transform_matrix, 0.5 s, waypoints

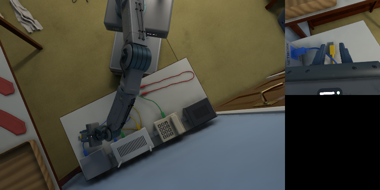R 769 -138 909, 26 -72 -64, -94 -35 1, 33. Camera 629 155 1938, -12 -2 -99, -15 99 0
matrix: 0.228 -0.938 0.262 0.769 -0.601 -0.347 -0.719 -0.138 0.766 0.006 -0.643 0.909; gripper: 0.033

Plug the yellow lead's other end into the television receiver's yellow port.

matrix: 0.230 -0.935 0.269 0.776 -0.593 -0.354 -0.723 -0.151 0.772 0.007 -0.636 0.899
